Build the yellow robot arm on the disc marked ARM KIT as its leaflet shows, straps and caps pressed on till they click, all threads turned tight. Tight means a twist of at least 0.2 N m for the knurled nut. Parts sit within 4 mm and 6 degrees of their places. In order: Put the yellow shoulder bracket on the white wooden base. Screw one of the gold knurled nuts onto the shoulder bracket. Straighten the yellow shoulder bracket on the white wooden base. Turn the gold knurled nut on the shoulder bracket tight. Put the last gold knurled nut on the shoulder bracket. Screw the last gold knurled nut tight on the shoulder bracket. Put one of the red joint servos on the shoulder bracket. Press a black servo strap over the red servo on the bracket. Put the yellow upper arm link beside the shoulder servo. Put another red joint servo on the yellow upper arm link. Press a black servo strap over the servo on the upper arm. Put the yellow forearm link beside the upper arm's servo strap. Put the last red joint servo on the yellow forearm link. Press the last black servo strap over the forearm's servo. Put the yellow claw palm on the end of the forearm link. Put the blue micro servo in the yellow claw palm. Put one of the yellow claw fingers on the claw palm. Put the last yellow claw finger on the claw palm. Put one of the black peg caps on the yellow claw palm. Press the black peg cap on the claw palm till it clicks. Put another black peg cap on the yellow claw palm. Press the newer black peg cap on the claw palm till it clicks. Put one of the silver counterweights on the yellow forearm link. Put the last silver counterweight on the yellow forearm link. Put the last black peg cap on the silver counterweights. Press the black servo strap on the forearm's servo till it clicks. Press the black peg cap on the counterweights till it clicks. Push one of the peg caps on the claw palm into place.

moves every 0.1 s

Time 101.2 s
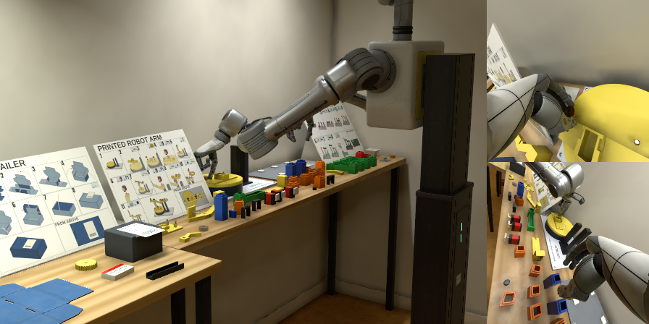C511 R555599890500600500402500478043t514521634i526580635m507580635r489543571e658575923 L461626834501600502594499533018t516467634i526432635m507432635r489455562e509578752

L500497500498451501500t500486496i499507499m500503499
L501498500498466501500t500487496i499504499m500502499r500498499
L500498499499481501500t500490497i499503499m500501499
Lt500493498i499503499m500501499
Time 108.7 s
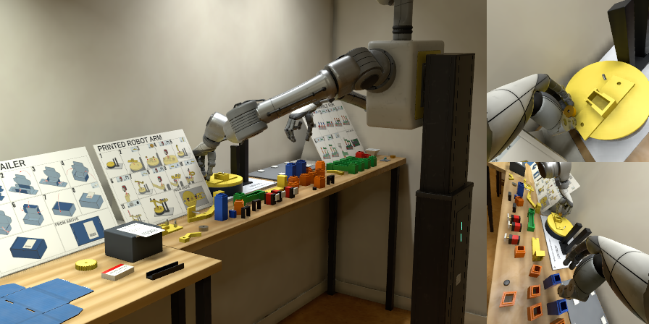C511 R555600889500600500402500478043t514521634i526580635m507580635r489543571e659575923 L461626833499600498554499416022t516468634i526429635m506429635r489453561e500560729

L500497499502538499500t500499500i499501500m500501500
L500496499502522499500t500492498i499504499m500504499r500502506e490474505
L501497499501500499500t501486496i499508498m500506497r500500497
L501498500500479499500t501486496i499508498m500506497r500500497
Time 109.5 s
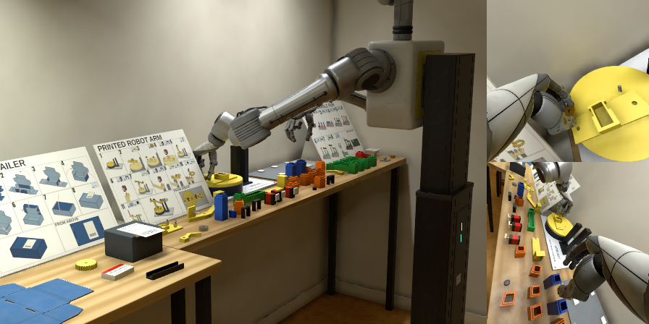C511 R555599889500600500402500478043t514521634i526580635m507580635r489543571e659575923 L461626834501600501591500459018t516465634i526430635m507432634r489456564e503567733

L500499501499441501500t501487496r500499497
L500498501499441501500t501487496
L500498501499441501500t501486496i499506498m500503499r500499498e514516565
L500498500498445501500t501490498i499504499m500502500r500499499
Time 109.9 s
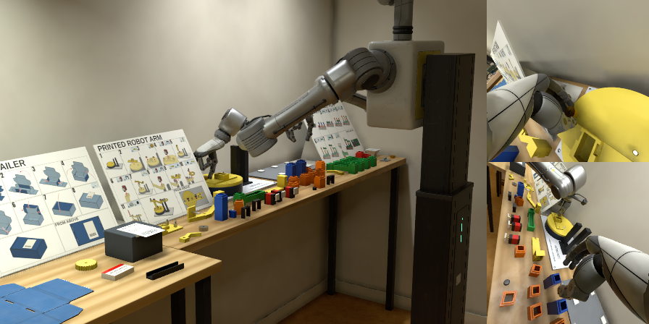C511 R555600890500600500403500478043t514521634i526580635m507580635r489543571e658575923 L461626834500600502590499543018t516467634i526432635m507433634r489455561e509577755

L500498500498459501500t500497499i500501500m500501500r500500501
L500498500498477500500t500499500i500499500m500499500
L500499499499499500500t500500499i500499500
L500499498500520501500i500499500m500499500
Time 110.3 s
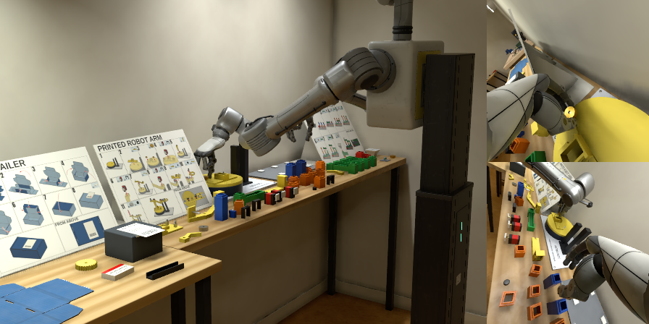C511 R555600890500600500403500478043t514521634i526580635m507580635r489543571e658575923 L461626834500600500579500561022t515469634i526430635m507431634r489455562e512579767

L500499498500539501500t500500499i500498500m500499500e486492460
L500499498500552500500m500499500
L501499498500558499500i500499500m500499499
L501499498500558499500t500499500e486477445
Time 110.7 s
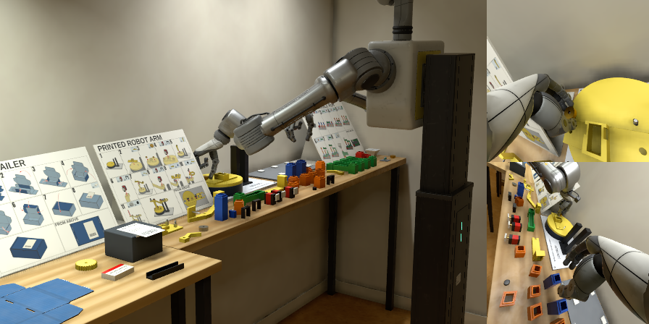C511 R555599889500600500403500478043t514521634i526580635m507580635r489543571e659575923 L461626834500600499599500489024t515469633i526429635m507430634r489455562e506574746

L501499498501559499500
L501499498502558499500e488467460
L501498498502556499500t500501501m500500501r500501502
L501498498502553499500i500501500m500497502r500502509
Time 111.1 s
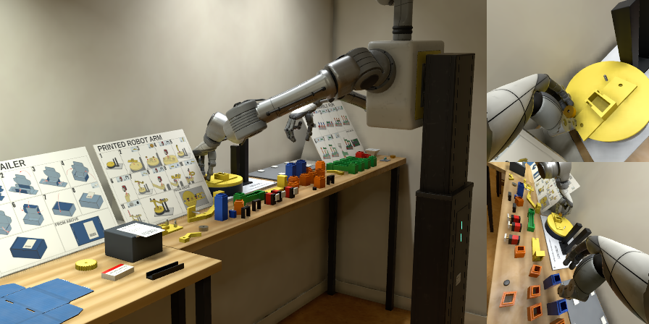C511 R555599889500600500402500478043t514521634i526580635m507580635r489543571e659575923 L462626834499600498557499418025t515469634i526428635m507429634r489456564e500560730

L500497499502541499500t500498500
L499496499502526499500t500495499i499503500m500502500r500500505
L500497499501504499500t501489497i499506499m500506498r500499498
L501499499500483499500t501485496i499508498m500508497r500500497
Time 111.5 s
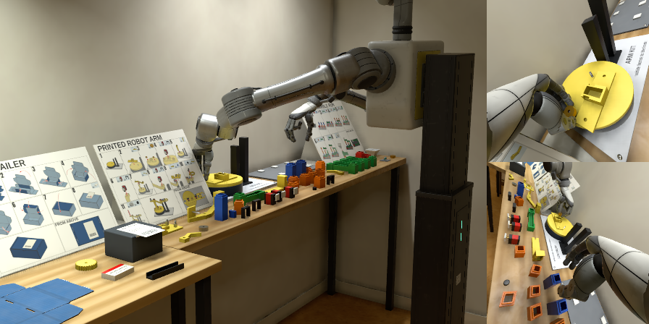C511 R555600890500600500403500478043t514521634i526580635m507580635r489543571e659575923 L461626834500600500535500406020t516465633i526429636m507429635r489456569e497550729

L501499500500464500500t500490497i499507498m500505498r500500497
L501499500500450500500t500489497m500506498r500500497
L501499500501442501500t500488496i499508498r500500497e513540524
L500499501500440501500t500488496r500499497
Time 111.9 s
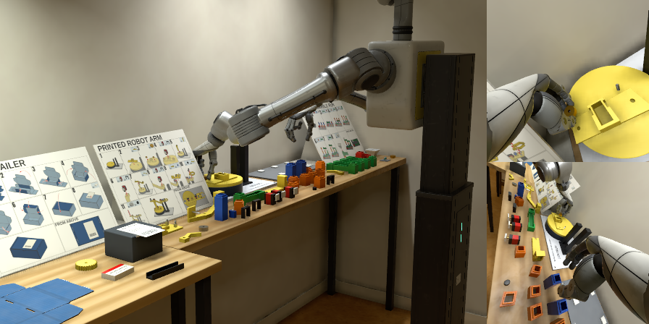C511 R555599889500600500402500478043t514521634i526580635m507580635r489543571e659575923 L462626834501600501589500455018t516465633i526430635m507430635r489456565e502565732

L500499501499441501500t500488496r500499497
L500498501499441501500t501485495i498509497m499506498r500499497e513524557
L499498500499441501500t501484495r500499497
L499498500498443501500t501484495i498507498
